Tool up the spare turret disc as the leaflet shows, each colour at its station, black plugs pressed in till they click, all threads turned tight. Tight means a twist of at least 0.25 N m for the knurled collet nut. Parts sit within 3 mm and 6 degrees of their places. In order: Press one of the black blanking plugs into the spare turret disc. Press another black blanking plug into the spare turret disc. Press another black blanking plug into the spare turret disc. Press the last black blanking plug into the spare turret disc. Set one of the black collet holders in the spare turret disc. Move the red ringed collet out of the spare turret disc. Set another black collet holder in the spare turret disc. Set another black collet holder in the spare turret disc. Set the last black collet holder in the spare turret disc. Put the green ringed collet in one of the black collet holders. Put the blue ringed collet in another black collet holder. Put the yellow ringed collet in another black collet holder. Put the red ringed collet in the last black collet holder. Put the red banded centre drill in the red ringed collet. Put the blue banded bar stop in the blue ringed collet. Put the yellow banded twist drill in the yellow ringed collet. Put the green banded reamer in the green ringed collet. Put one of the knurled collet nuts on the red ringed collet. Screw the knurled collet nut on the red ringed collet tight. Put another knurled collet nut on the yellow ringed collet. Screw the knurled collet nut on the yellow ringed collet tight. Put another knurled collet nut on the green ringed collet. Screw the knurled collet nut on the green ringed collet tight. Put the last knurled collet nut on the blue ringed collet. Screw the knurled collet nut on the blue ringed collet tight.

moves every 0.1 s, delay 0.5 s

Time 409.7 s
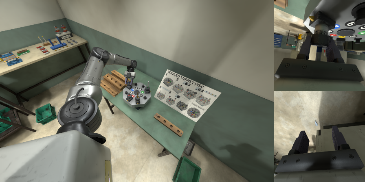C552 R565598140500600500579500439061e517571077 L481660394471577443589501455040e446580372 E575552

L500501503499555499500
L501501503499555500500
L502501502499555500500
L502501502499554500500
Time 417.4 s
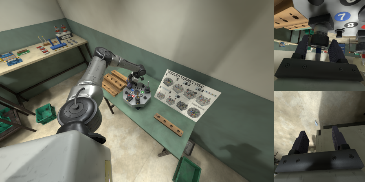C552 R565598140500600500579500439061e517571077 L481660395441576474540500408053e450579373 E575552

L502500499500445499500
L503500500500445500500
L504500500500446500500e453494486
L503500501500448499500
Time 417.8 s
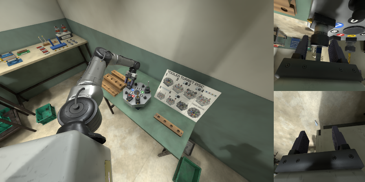C552 R565598140500600500579500439061e517571077 L482660394480577439595500469053e445580372 E575552

L502500500500452499500
L501500500500462499500
L502499500500473499460
L502499501500483500460
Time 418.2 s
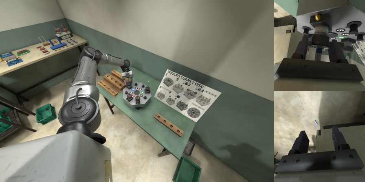C552 R565598140500600500579500439061e517571077 L483660395531577444587501548053e428577368 E575552

L501500500500493500460
L500500499500506500500
L499500498500518500500
L500500499501529500460
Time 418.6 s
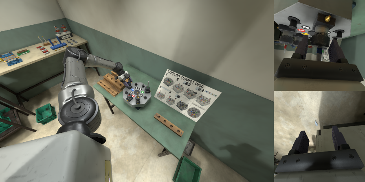C551 R564597142500600500580500439061e516570079 L482659396557577471545500589053e411573363 E575552

L499501498500538500490
L498501498500547500490
L498501498500553499490
L497501498500556499500
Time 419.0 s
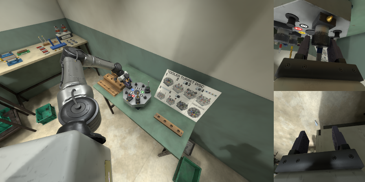C551 R564597142500600500580500439061e516570078 L482659396555577467550500586041e412573364 E575552

L497501499500556499500
L497501499500556499500
L497500500500556499500e528502505
L497500501499556499500
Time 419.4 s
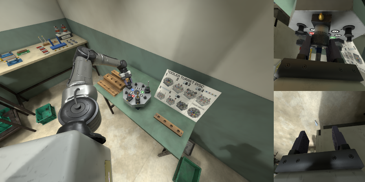C551 R564597142500600500580500439061e516570078 L481659396523577440593501537040e429576371 E575552

L497500501499556499500
L498500502499556500500
L499500502499556500500
L499500503499556500500
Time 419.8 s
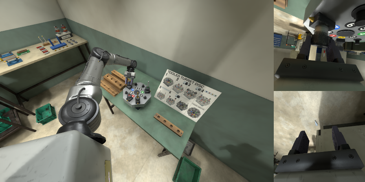C551 R564597142500600500580500439061e516570078 L479659396471577443590501456040e444579373 E575552

L500501503499556500500
L501501503499556500500
L501501502498555500500
L502501502498553500500
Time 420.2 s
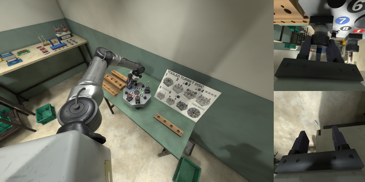C552 R565598140500600500579500439061e517571077 L480661396438577483527501404040e449580372 E575552

Re501500500 L502501501499550501500e465500492
L502500500499541501500
L502500499499530501513
L501500499499518501500
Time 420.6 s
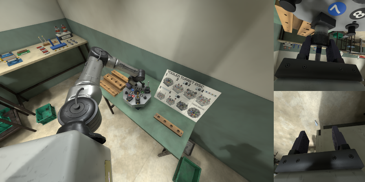C552 R565598140500600500579500439061e517571077 L481661397446576535447501415040e439579371 E575552

hold
L500500499499494501500
L500500499500482500500
L499500500500470500500
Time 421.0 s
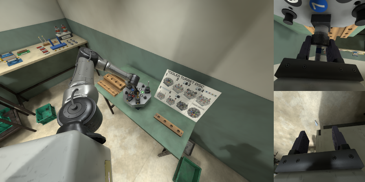C552 R565598140500600500579500439061e517571077 L482661398475576560408501461040e426578368 E575552

L498500499500460500500
L498500498500452500500
L499500497500447500500
L499500496499445500500
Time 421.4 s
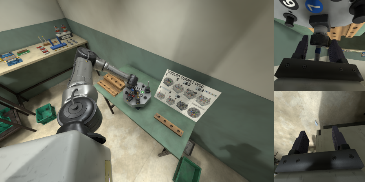C552 R565598140500600500579500439061e517571077 L482661397471576558411500455053e428578369 E575552

L499500496499445500500
L500500496500445500500
L501500496500445500500e512501502
L501500496500446500500e506500501
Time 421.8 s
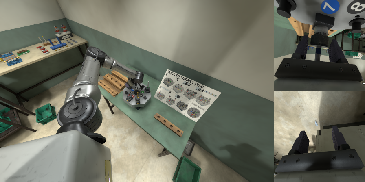C552 R565598140500600500579500439061e517571077 L481661397441577526460500409053e442579372 E575552

L502499497500446500500
L502500497500445500500
L502501498500445499500
L503500499500445499500
